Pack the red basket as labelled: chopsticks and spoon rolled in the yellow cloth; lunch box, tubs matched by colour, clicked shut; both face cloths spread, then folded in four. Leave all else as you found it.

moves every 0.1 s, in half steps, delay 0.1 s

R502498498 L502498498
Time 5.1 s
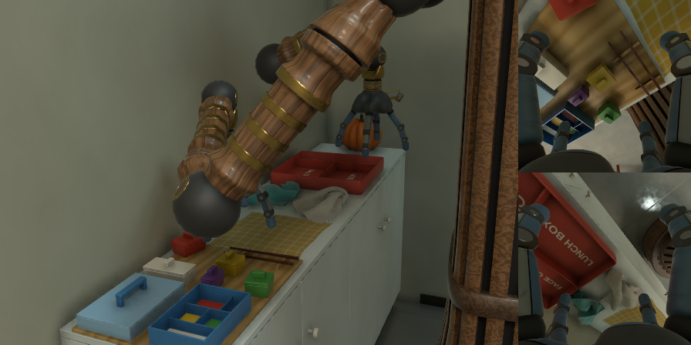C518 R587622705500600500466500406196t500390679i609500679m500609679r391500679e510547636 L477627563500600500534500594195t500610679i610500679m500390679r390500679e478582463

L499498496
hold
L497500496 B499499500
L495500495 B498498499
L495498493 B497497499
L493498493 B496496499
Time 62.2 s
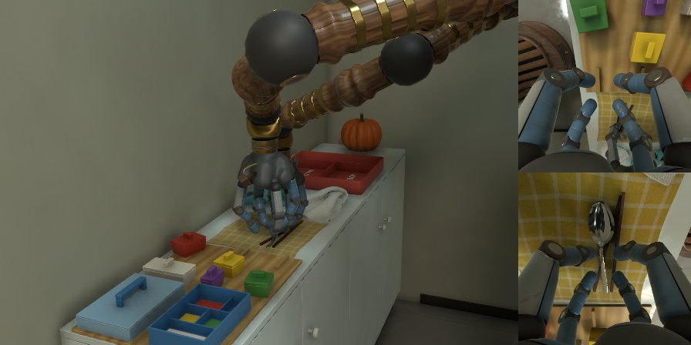C518 R510651615499600498534498406045t500467679i532500679m500532679r468500679e577536550 L502632561502600503406502466045t500533679i533500678m500468679r467500679e511522463

R511468505492500503500 L517508536508500497500
R519474506494500503500 L517508538508500497500
R525480507492500503500 L517508538508500497500
R531488508492500503500 L519508538508500497500
R534494512494500503500 L519508538508500497500e500518518
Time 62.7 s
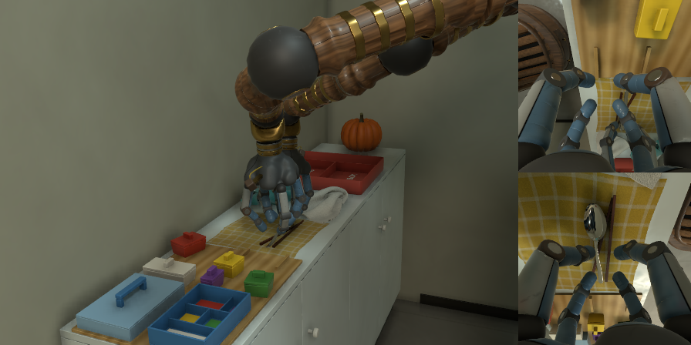C518 R514645617495599491534493406046t500467679i532500679m500532679r468500679e576531548 L506634571505599510406508467046t500533679i533500679m500467679r467500679e511528467

R534496510494500503500 L519512536508500497500e500518518
R534498510494500503500 L517514534508500499500
R534498510494500501500 L517518534506500499500
R534498510494500501500 L514520532506500497500
R534502510494500503500 L514524530
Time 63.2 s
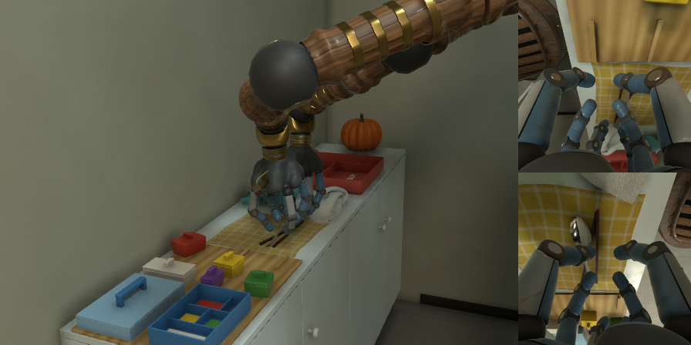C518 R523645619493599486535489407046t500467679i533500679m500532679r468500679e576530548 L510639581508598516406513467046t500533679i533500679m500467679r467500679e512534472

R534504510494500503500 L514526528504500499500
R532508510494500501500 L516528528
R529514508494500501500 L513530524502500500500
R521522505 L511532523502500500500
R510528503 L511532519
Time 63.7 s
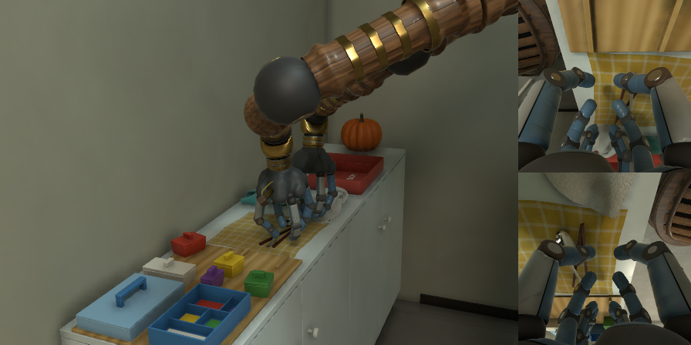C518 R530648621491598481535485407046t500467679i533500679m500532679r468500679e576532549 L513648588509598518406514468046t500533679i533500679m500467679r467500679e513541479

R506526501 L508530513e504516516
R504522501 L505528507502500500500e504512512
R502516502 L503520504e505512507
R502512502 L502514502
R502506500500500502500 L502506500
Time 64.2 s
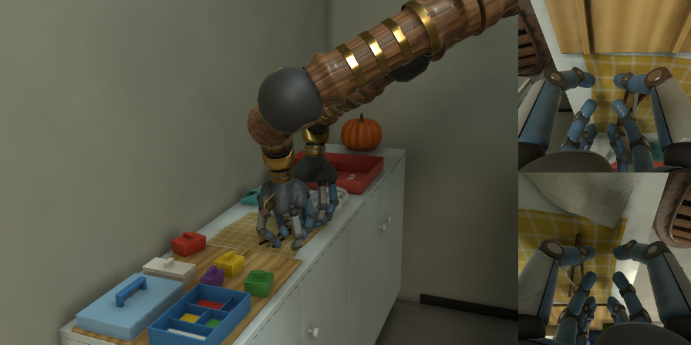C518 R531654621492598481535485407046t500467679i533500679m500532679r468500679e576536551 L514654590509598519406515468046t500533679i533500679m500467679r467500679e514545481

R502500500
hold
hold
hold
R502502502 L502502500
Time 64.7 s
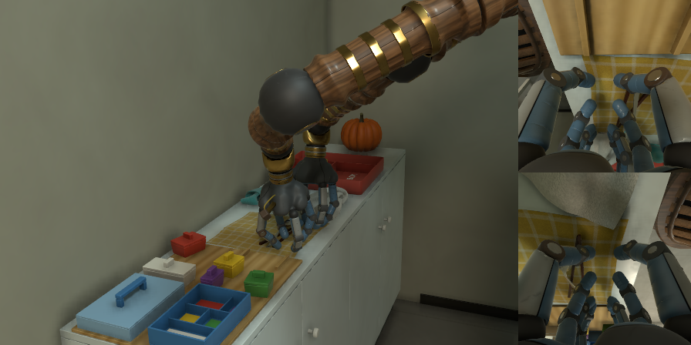C518 R531655621491598481535485407046t500467679i533500679m500532679r468500679e576536551 L514655590509598519406515468046t500533679i533500679m500467679r467500679e514545481

R502506502 L502506500
R502506502 L504506501
R502506500 L504506501
R504506499e503512504 L502506500
R504506499 L502506500
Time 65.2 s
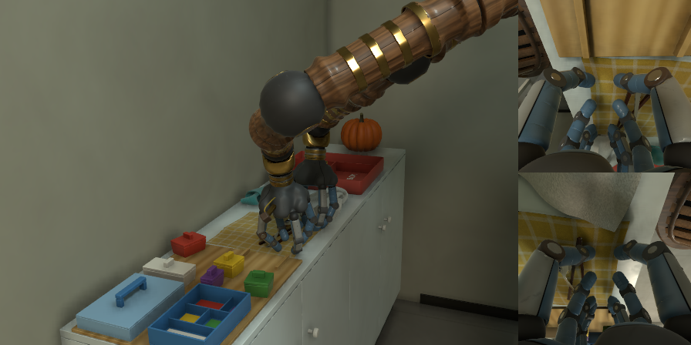C518 R530656621491598481535486407045t500468679i533500679m500532679r468500679e577537551 L514657590509598519406515468045t500532678i533500678m500467679r467500679e515546481

hold
hold
Lt500502501i500501501
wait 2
R502504502t500504500i495500500m500496500r505500500 L502504500t500497501i496500500m500505500r504500500
R503504504 L500504498i495500500
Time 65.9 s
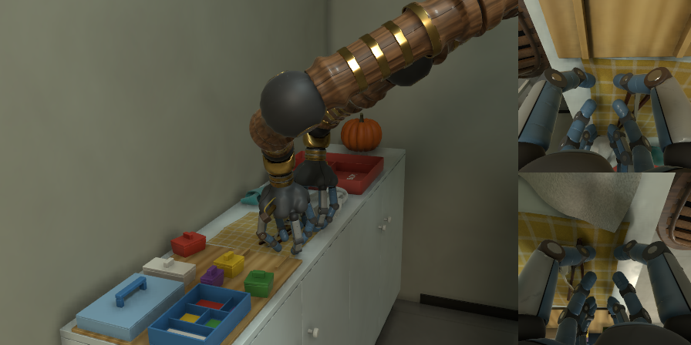C518 R530657621491598482535486407043t500469678i531501679m500532679r468500679e577538551 L514657590509598519406514468043t500531678i531500679m500468679r468500679e515546482

R503504504t500504500i495499500m500495500r505500500 L500506498t500496500m500506499r505500500
R503504504t500504501i495499500m500495500r505500500 L500506498t500496500i495500500m500506499r505500500
R504504503i496499500m500495500r505500500 L502504498t500496501i496500500m500505500r505500500
R504504503t500504501i496500500m500495500r505500500 L502504498t500497501i496501500m500504500r505500500
R504504503t500504500i495500500m500495500r506500500 L502504498t500497501i496501500m500504500r505500500
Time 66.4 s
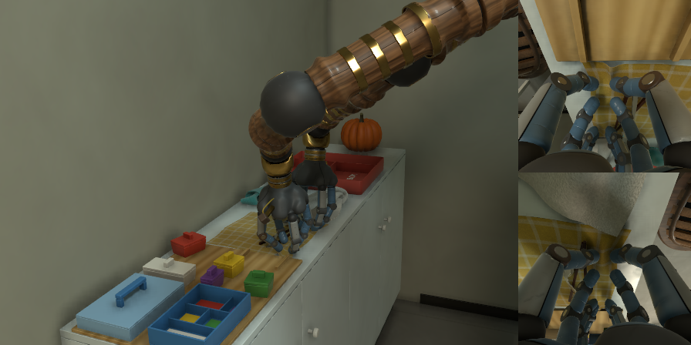C518 R530657622491598482535486407028t500477679i524500679m500524679r476500679e577538552 L513657589508598519406514468027t500523678i524499679m500476679r475500679e515546481

R504504503t500504500m500495500r506500500 L502506498t500496500i496501500m500505500r505500500
R504504503t500504501i496500501m500495500r506500500 L500506498t500496501i496500501m500505500r505500500
R503504504t500503501i496499501m500495500r506500500 L500504498t500497501i496500501m500505500r505500500
R503504504t500504501i496499501m500494500r506500500 L500504498t500497501i496501501m500505500r506500500
R503504504t500504500i495499500m500494500r506500499 L500506498t500496501i495501500m500505500r506500500
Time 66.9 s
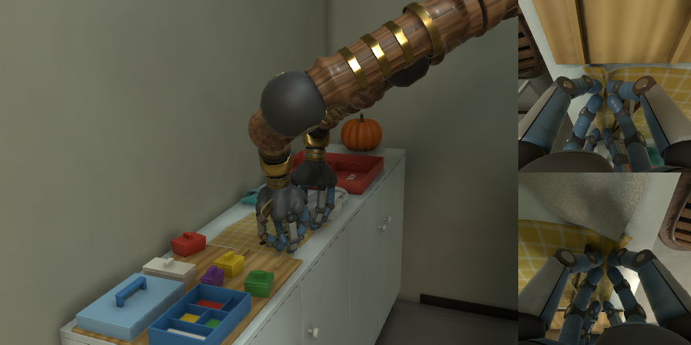C518 R530657623491598482535486407014t500484679i516501679m500517679r485500680e576538553 L512657589509598519406514468013t500516678i517499679m500483679r483500679e515546481

R503506504t500505500i495499500m500494500r507500499 L500506498t500496501i495501500m500505500r506500500
R503506504t500505500i495499500m500494499r506500499 L502506498t500496500i495501500m500506499r506500499
R503504504t500504500i495499500m500493499r506500499 L502506498t500495500i495502500m500506500r506500499
R503506504t500505500i499498500m499492499r509500501 L502508498t500495500i499502500m500506500r507500499
Rt500506499i499498499m499490500r509500500 Lt500494500m500508499r508500500
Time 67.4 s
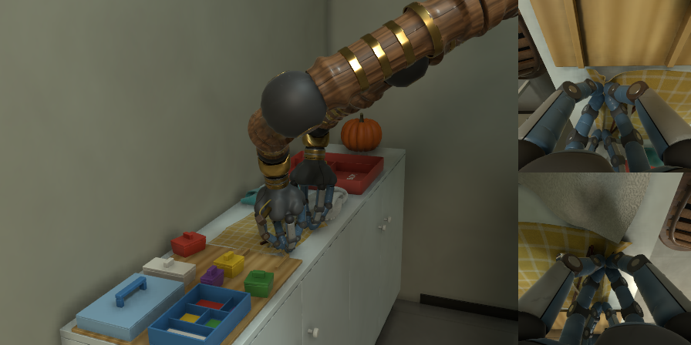C518 R530657624491598482535486407005t500489680i512503680m501514682r488500683e576539554 L511657588509598519406515468003t500510680i513497680m500487681r487500681e515546480

Rt500503498i495497498m499493496r511500497 Lt500500499i500503499m500510499r510500500
Rt500508495i485497493m500483490r518500491 L504508499t500497499i496504499m500511498r511500498
Rt500514491i477497487m500475483r527500485 Lt500491495i487504494m500516490r516500490
Rt500518489i473497483m500472481r532500481 Lt500485492i479503489m500523484r524500483
Ri473497484 Lt500481489i474503484m500528479r529500479
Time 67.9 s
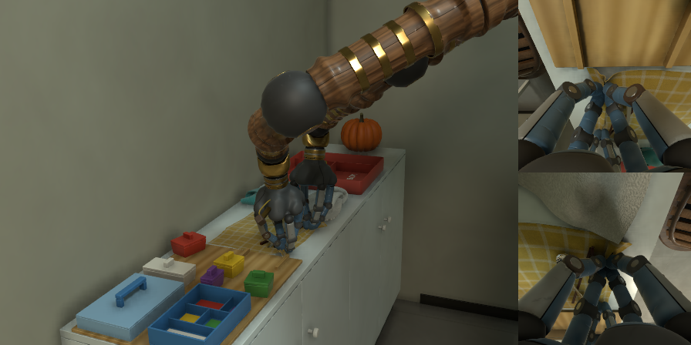C518 R530657624491598481535486407000t500490679i512503680m500511681r492500683e576539554 L511657588509598519406515468000t500508680i513496680m500491682r489499683e515546480

Lt500482489
hold
Lm500526482
hold
hold
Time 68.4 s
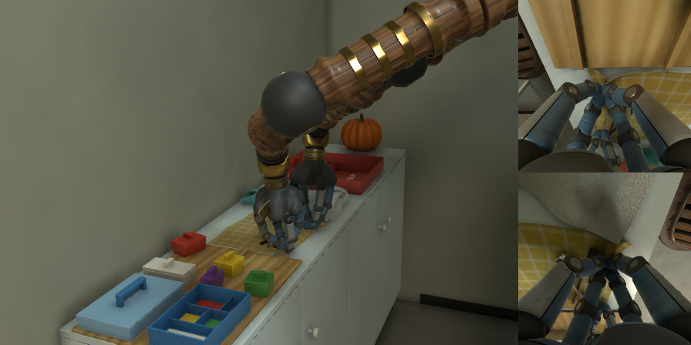C518 R530657624491598481535486407001t500490679i511503680m500511681r492500683e576539554 L511657588509598519406515468000t500507679i512496679m500491681r489499682e515546480

hold
R502504500 L504504501
R500500502 L504500501
R500496502 L502496502
R498490502 L500490502
R498486502 L498484502
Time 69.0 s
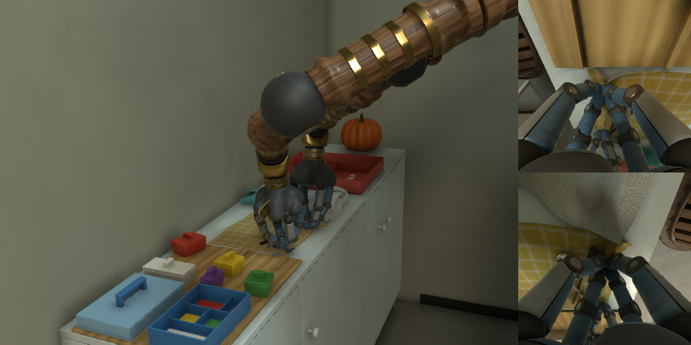C518 R530657625491598481535485407001t500490679i511503680m500511681r492500683e575538554 L511657588509598519406515468000t500507679i512496679m500491681r489499682e515546480

R500484502t500513493i480497488m500479487r523500487 L498484502t500488493i482504490m500520488r523501486
R500484502t500509495i486497492m500485491r517500491 L498484502t500491495i487504493m500514491r517501490
R498484502 L498484502
R499484504t500510495 L498484502m500514492
R499486504 L496484503
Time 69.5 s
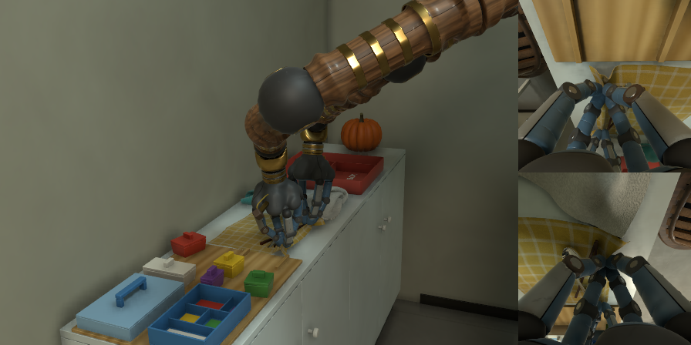C518 R529653625491598481535486407002t500490680i512503680m500511681r492500683e574536554 L510653588509598519406515468000t500508680i513496680m500491680r489499682e514544480

R498486502 L498486502
R498488502 L500488502
R500490502 L500490502e495490507
R500494502
L502496502
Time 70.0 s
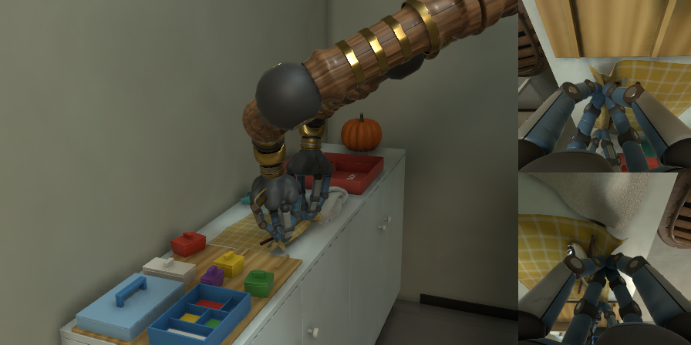C518 R528650625491598481535485407002t500490680i512503680m500511681r492500683e574534554 L508650589509598519406515468000t500508680i513496680m500491681r488499682e513541480

hold
hold
hold
R500498502498500498500 L500498502
R497496504497500496500 L494498503498500498500
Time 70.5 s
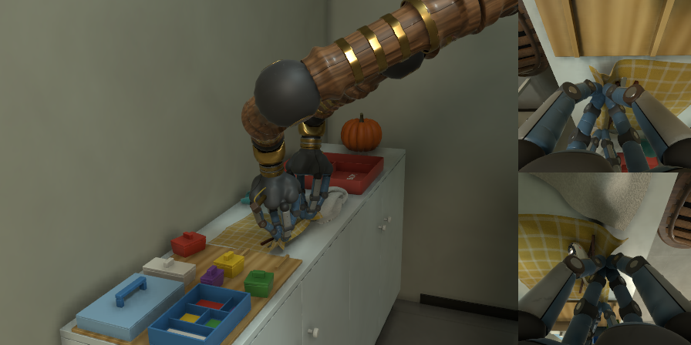C518 R528650625491598481535485407002t500490680i512503680m500511681r492500683e573534555 L508650589509598519406515468000t500508680i513496680m500491681r488499682e513541480

R491496507497500494500 L491498505497500494500
R487498508497498494500 L487498508497500492500
R485498508497498492500 L487496508495500493500
R485496508497500492500 L485494508495500493500
R485496510495500493500 L485496510497502492500
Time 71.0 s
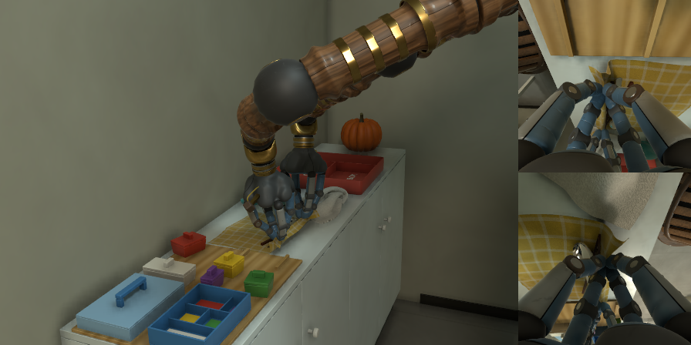C518 R524649627498598478535481408002t500490680i512503680m500511681r492500683e570534561 L505649591515598516407519467000t500508680i513496680m500491681r488500682e512541485

R485496510495498493500 L485498510497502492500
R485498510495498491500 L485498510495500493500
R483498508497498490500 L487498510495500491500
R483500508497500492500 L485500510495502491500
R485502508495500493500 L485502508495502493500
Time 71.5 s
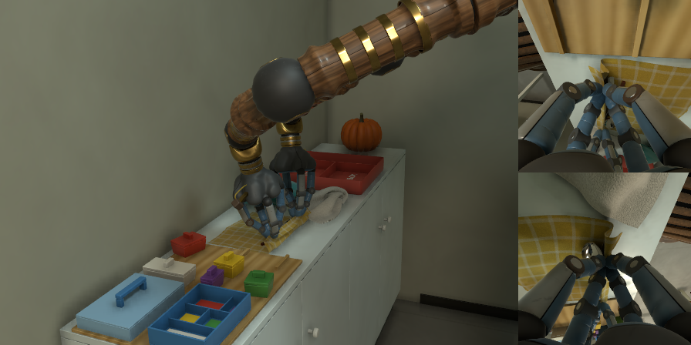C518 R519649629506597475534474410002t500490680i512503680m500511681r492500683e567534570 L501649593523596512409526467000t500508680i513496680m500491681r488500682e512542493

R485502510495500493500 L485502508497500492500
R485502510495498493500 L485500510497500492500
R485502508495498493500 L485502508495502493500e500500544
R485502510497500492500 L487502508495502493500e500500548
R487502508497500492500 L487502508497500492500
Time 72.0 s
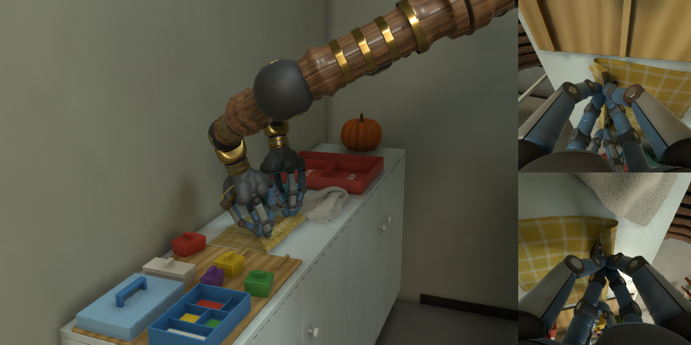C518 R515650631514595470532467411002t500490680i512503680m500511681r492500683e564535581 L496650595531595508411532467000t500508680i513496680m500491681r488500682e512542502

R491502505497500494500 L491502507497500494500
R495502505497500496500 L495502505497500496500
R497500504497500496500 L496500503498500498500
hold
L502498502500500500500
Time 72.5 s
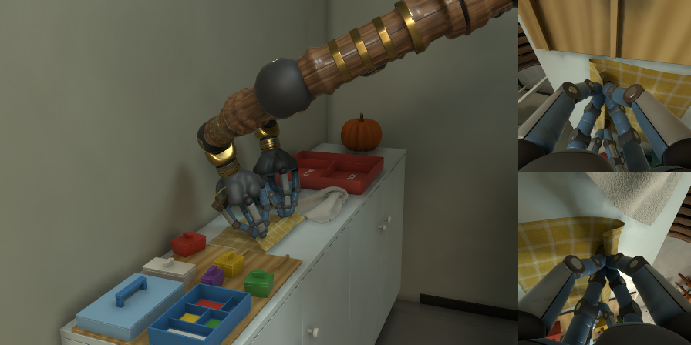C518 R512651633519593468530464412002t500490680i512503680m500511681r492500683e563537587 L494651596536593506413535467000t500508680i513496680m500491680r488500682e513543507

R502498500
hold
hold
R495502505498498498500 L497500504497502496500
R489504508497498494500 L491504507497502494500
R487508510497500494500 L489508508497500494500
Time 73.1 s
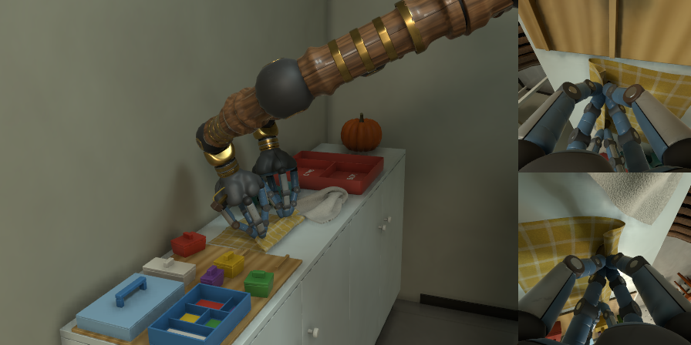C518 R511651633520592468531463412002t500490680i512503680m500511681r492500683e563537591 L493651597538593505413537467000t500508680i513496680m500491680r488500682e513544511

R489508508497500494500 L489508506497500494500
R491508505497500496500 L491508505497500494500
R491510505498500498500 L493508505
R495512505 L494512503
R497512504500500500500 L496512501
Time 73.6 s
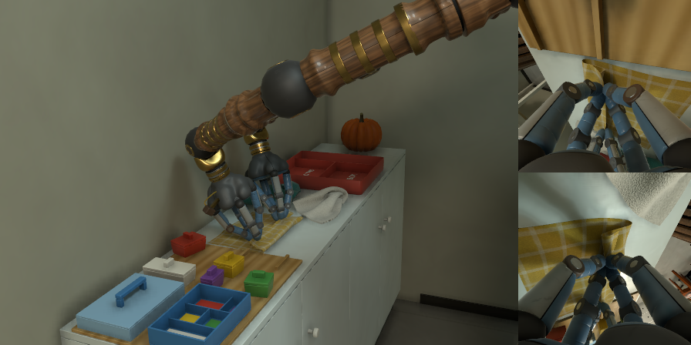C518 R508654635525591466529459413002t500490680i512503680m500511681r492500683e563540602 L490654598542591503415541466000t500508680i513496680m500491680r488500682e516546519

L500508502
hold
hold
hold
R504498499
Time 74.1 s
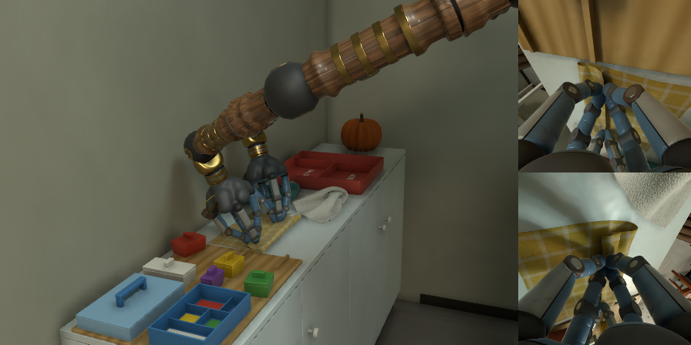C518 R507655635525591466529459413002t500490680i512503680m500511681r492500683e563541603 L489656599542591503415540466000t500508680i513496680m500491680r488500682e517546520

Lt500491495i487504493r517500490
R502498502t500505496i491497494m500490493r510500494 L502496500t500496496i492504495m500507494r511500492
Rt500495498i502497497m500502496r494500499 L500496502t500507499i502504497m500496497r499500495
R500496502t500489499i509498498m500510497r489500496 L500494502t500515501i508503499m500488499r491500497
R500494502t500489499i511498499m500510499r485500495 Lt500513500i509503500m500487500r490500498
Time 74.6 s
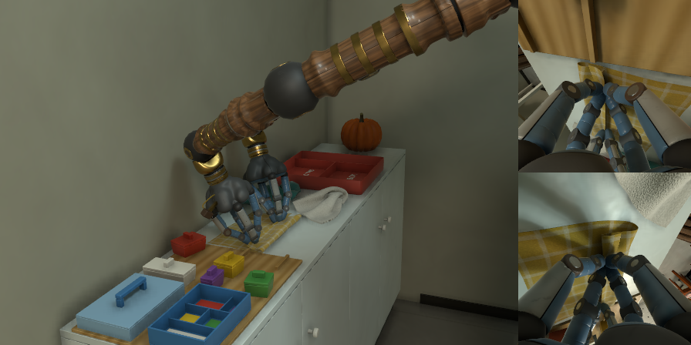C518 R507655635525591466529459413007t500486679i513501679m500512679r490500683e563541604 L489656599542591503415540466003t500513679i515499678m500489678r487500680e517546521

R500494502r487500497 L500494500
Rt500498500i504500501m500504501r493500500 Lt500501499i503500501
R500496500 L500496502
R500496502 L500496502
R500494502 L500494502
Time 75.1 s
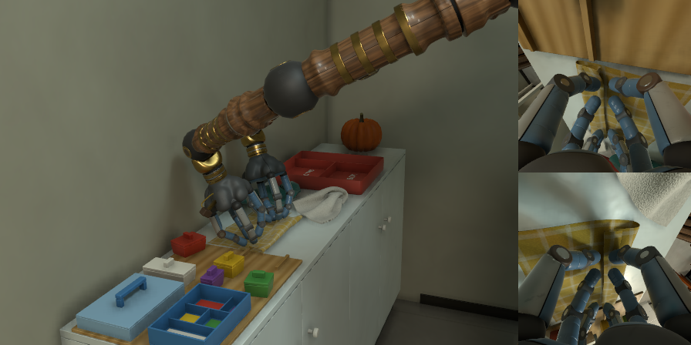C518 R506655636525591466529460413025t500478679i522500679m500522679r478500679e563541605 L488655599542591503415540466025t500523679i522500679m500478679r478500679e517546522

hold
R502496502
hold
hold
hold
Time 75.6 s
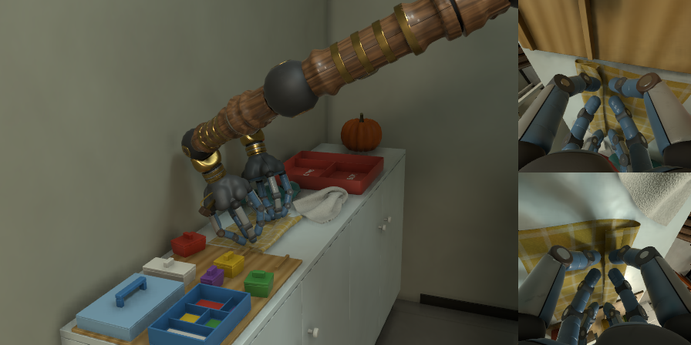C518 R505654636525591466529459413025t500478679i522500679m500522679r478500679e563541605 L488654599542591503415540466025t500523679i522500679m500478679r478500679e517546522

hold
hold
L504496499
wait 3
R500490500500500502500t500494500i506500500m500506500r494500500 L500490502500500502500t500505500i506500500m500495500r495500500
R496482503503500506500t500493500i507500500m500507500r493500500 L499482504501500506500t500507500i507500500m500493500r493500500
R493474505506502511500 L495474507504500512500e488480485
R489472506508502515500 L489470509504500516500i503500500
R483476510508502515500 L482474514506498517500
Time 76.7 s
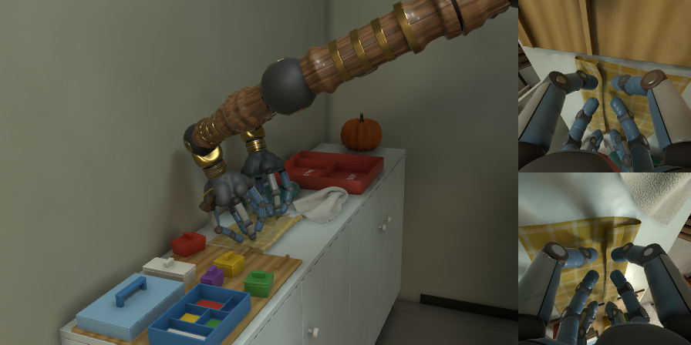C518 R503651637519593468530464412038t500471679i529500679m500528679r471500679e562536597 L486651601536593504412535467038t500529679i529500679m500471679r472500679e514541517

R476484515508502515500m500501500 L478484519508498517500
R472490520508502517500 L473490524508498517500
R470496520508502517500 L469494526506498517500
R470498520508502517500 L469498524508498517500
R468498518509502519500 L469498522508498517500e499496510
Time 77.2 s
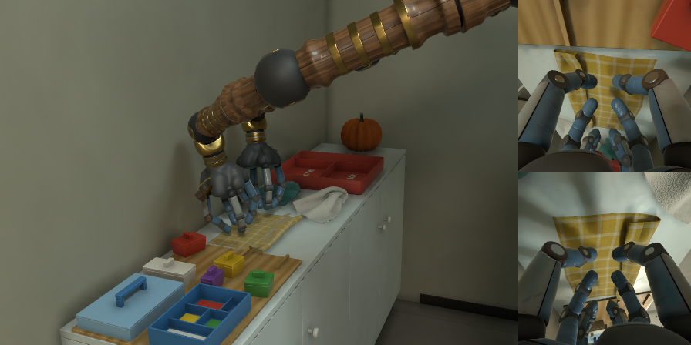C518 R495648642504597475534475409039t500471679i529500679m500529679r471500679e561534594 L478648607521597511408523468039t500529679i529500679m500471679r471500679e512539515

R470504518509502519500 L471504522508498517500e502498514
R474512516508502515500 L475510521508498517500e504504518
R483520510505502509500 L486520514506498511500
R495526505501500506500 L495526505
R502524502501500504500 L500524502500500502500
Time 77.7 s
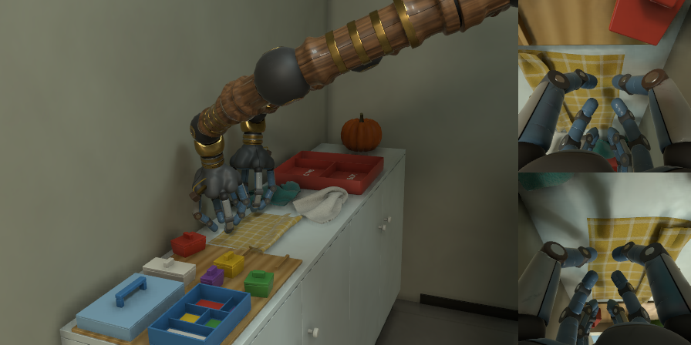C518 R487652646492598481535485407039t500471679i529500679m500529679r471500679e562536595 L470652612509598517407514467039t500529679i529500679m500471679r471500679e513540517

R502516502 L502516500
L504506499
hold
R504498499
hold
